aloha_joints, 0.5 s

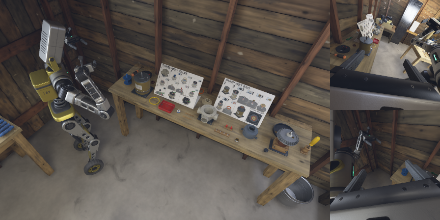R joints 57 48 21 139 -58 88 11, 236 -158 530, 34 89 -29, 94 -30 19, 110. L joints 1 51 49 125 -54 87 -18, 313 286 428, 43 -87 -26, -87 -47 14, 110. Torso joints 464. Base. Camera 39 -1395 1352, 38 55 -75, 83 -55 2
[0.014, 0.887, 0.859, 2.179, -0.950, 1.523, -0.321, 1.00, 1.001, 0.841, 0.360, 2.433, -1.013, 1.543, 0.188, 1.00, 0.464, 0.000, 0.000, 0.000]

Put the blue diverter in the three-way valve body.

[0.200, 0.869, 0.537, 2.193, -1.143, 1.566, -0.047, 1.00, 1.010, 0.844, 0.354, 2.428, -1.011, 1.541, 0.190, 1.00, 0.463, 0.000, 0.000, 0.000]
